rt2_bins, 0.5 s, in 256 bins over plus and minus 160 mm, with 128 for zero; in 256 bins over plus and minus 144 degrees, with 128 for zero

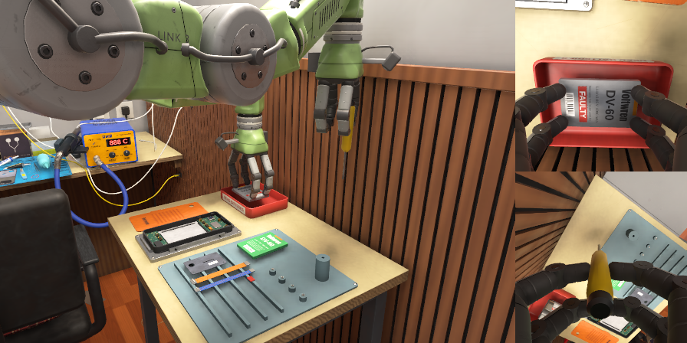R 627 -86 1061, 0 0 -100, -89 -46 0, 11, tips 19 -14 130, 18 13 131, -18 6 130, -18 -6 130. L 663 195 871, -1 0 -100, 12 99 0, 63, tips 19 36 147, 18 -43 147, -18 -43 147, -18 39 147. Base. Camera 116 -478 1218, 61 72 -34, 76 -65 0

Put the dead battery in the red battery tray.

0 128 128 128 128 128 128 255 128 128 128 128 128 128 128 128 128 128 128 128 130 129 108 128 128 128 157 128 128 128 128 128 128 128 128 128 128 128 128 128 128 128
